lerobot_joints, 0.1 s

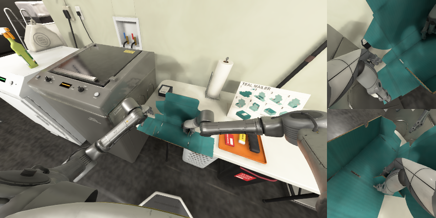R joints 67 42 -101 100 53 -33 11, 592 -89 766, 9 -23 -97, 24 95 -21, 0, tips 17 42 134, 23 57 131, 3 52 125, -11 113 132. L joints 17 30 -26 116 22 -81 27, 593 223 855, -3 0 -100, -97 24 3, 104, tips 9 9 133, 25 -111 135, 6 -112 135, -11 -113 132. Torso joints 767. Base. Head 11 46. Camera 134 16 1466, 68 13 -72, 19 -98 0
{"right_j1.pos": 66.7, "right_j2.pos": 42.1, "right_j3.pos": -101.3, "right_j4.pos": 99.8, "right_j5.pos": 52.8, "right_j6.pos": -32.9, "right_j7.pos": 10.7, "right_grip.pos": 0, "right_thumb_x.pos": 17.1, "right_thumb_y.pos": 41.7, "right_thumb_z.pos": 134.1, "right_index_x.pos": 23.0, "right_index_y.pos": 56.6, "right_index_z.pos": 130.7, "right_middle_x.pos": 3.4, "right_middle_y.pos": 52.1, "right_middle_z.pos": 125.3, "right_ring_x.pos": -11.2, "right_ring_y.pos": 112.9, "right_ring_z.pos": 131.6, "left_j1.pos": 17.2, "left_j2.pos": 30.4, "left_j3.pos": -26.3, "left_j4.pos": 115.7, "left_j5.pos": 21.7, "left_j6.pos": -81.4, "left_j7.pos": 27.4, "left_grip.pos": 100, "left_thumb_x.pos": 8.9, "left_thumb_y.pos": 9.3, "left_thumb_z.pos": 133.0, "left_index_x.pos": 25.1, "left_index_y.pos": -111.4, "left_index_z.pos": 135.0, "left_middle_x.pos": 6.5, "left_middle_y.pos": -112.2, "left_middle_z.pos": 135.2, "left_ring_x.pos": -11.4, "left_ring_y.pos": -113.0, "left_ring_z.pos": 131.6, "t1.pos": 766.6, "forward.pos": 0.0, "left.pos": 0.0, "turn_left.pos": 0.0, "pan.pos": 11.0, "tilt.pos": 46.0}

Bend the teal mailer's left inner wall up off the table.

{"right_j1.pos": 66.6, "right_j2.pos": 41.9, "right_j3.pos": -101.4, "right_j4.pos": 99.4, "right_j5.pos": 53.0, "right_j6.pos": -32.8, "right_j7.pos": 10.4, "right_grip.pos": 0, "right_thumb_x.pos": 22.6, "right_thumb_y.pos": 69.2, "right_thumb_z.pos": 121.8, "right_index_x.pos": 22.6, "right_index_y.pos": 48.0, "right_index_z.pos": 126.4, "right_middle_x.pos": 5.6, "right_middle_y.pos": 45.3, "right_middle_z.pos": 121.2, "right_ring_x.pos": -11.2, "right_ring_y.pos": 112.4, "right_ring_z.pos": 131.4, "left_j1.pos": 11.4, "left_j2.pos": 28.6, "left_j3.pos": -28.1, "left_j4.pos": 121.9, "left_j5.pos": 15.9, "left_j6.pos": -74.3, "left_j7.pos": 26.9, "left_grip.pos": 100, "left_thumb_x.pos": 8.7, "left_thumb_y.pos": 10.3, "left_thumb_z.pos": 132.5, "left_index_x.pos": 25.1, "left_index_y.pos": -112.5, "left_index_z.pos": 134.7, "left_middle_x.pos": 6.5, "left_middle_y.pos": -112.3, "left_middle_z.pos": 135.7, "left_ring_x.pos": -11.3, "left_ring_y.pos": -113.6, "left_ring_z.pos": 131.5, "t1.pos": 766.4, "forward.pos": 0.2, "left.pos": 0.1, "turn_left.pos": 0.0, "pan.pos": 11.0, "tilt.pos": 46.0}
